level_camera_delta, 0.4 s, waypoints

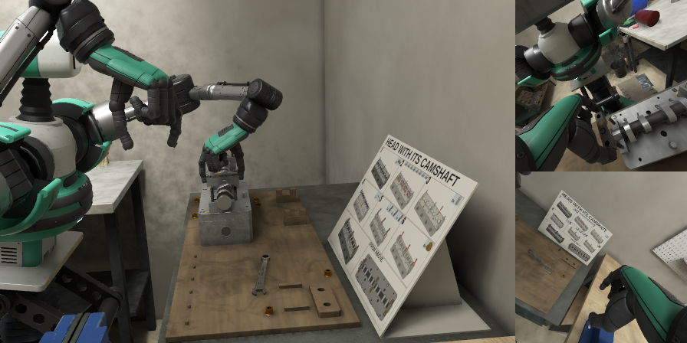R -160 126 681, 0 100 0, 100 0 7, 30, tips 15 16 125, 15 78 126, 6 44 74, -10 40 66, -22 39 59. L -99 301 1106, -2 99 16, 99 0 16, 49, tips 15 -3 125, 15 -88 125, 6 -45 62, -10 -42 56, -22 -42 51. Base. Camera 1341, -1 26 97, 100 5 0

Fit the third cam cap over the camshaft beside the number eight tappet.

R500500500500500500501t500500500m500500500r500500500l500500500 L500503511501510500485t501483500i501517499m500501501r500500501l501500500 B500500500
